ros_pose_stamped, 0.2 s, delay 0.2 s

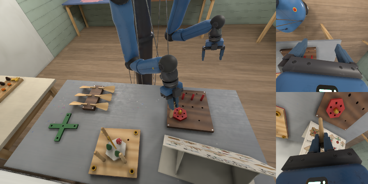R 472 -184 179, 34 0 -94, 3 100 1, 17. L 310 287 173, 19 6 -98, 73 66 18, 94. Base. Camera 717 -487 721, -59 28 -76, 51 86 -8
right_pose: {position: {x: 0.4718, y: -0.1844, z: 0.1791}, orientation: {x: 0.013, y: 0.985, z: 0.002, w: 0.172}}
right_gripper: {position: 0.0170}
left_pose: {position: {x: 0.3098, y: 0.2872, z: 0.1731}, orientation: {x: 0.409, y: 0.907, z: 0.065, w: 0.073}}
left_gripper: {position: 0.0940}
base: {forward: 0.0000, left: 0.0000, turn_left: 0.000}

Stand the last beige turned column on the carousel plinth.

right_pose: {position: {x: 0.4563, y: -0.2865, z: 0.1704}, orientation: {x: 0.075, y: 0.982, z: -0.015, w: 0.174}}
right_gripper: {position: 0.0000}
left_pose: {position: {x: 0.3100, y: 0.2873, z: 0.1730}, orientation: {x: 0.409, y: 0.907, z: 0.065, w: 0.073}}
base: {forward: -0.0001, left: -0.0002, turn_left: 0.000}
